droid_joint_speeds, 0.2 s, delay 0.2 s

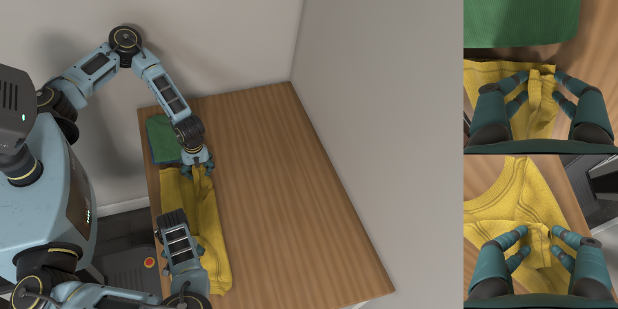R joints 109 33 -129 132 -98 60 129, 315 -111 33, 2 -2 -100, -84 55 -3, 35, tips 19 -27 131, 19 24 131, -19 25 131, -19 -25 131. L joints 98 48 -118 116 -97 67 68, 413 172 28, 3 0 -100, 100 -2 3, 37, tips 19 27 131, 19 -26 131, -19 -27 131, -19 27 131. Torso joints 666. Base. Camera 349 -473 1033, 15 55 -82, 97 -26 1

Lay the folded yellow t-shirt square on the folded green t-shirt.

[0.00, 0.00, 0.00, 0.00, 0.00, 0.00, 0.00, 0.66, 0.000, 0.006, -0.002, 0.000, 0.000, 0.000, 0.000, 0.000, 0.000, 0.000, 0.000, 0.000, 0.00, 0.00, 0.00, 0.00, 0.00, 0.00, 0.00, 0.66, 0.000, 0.000, 0.000, 0.000, 0.000, 0.000, 0.000, 0.000, 0.000, 0.000, 0.000, 0.000, 0.000, 0.000, 0.000, 0.00]
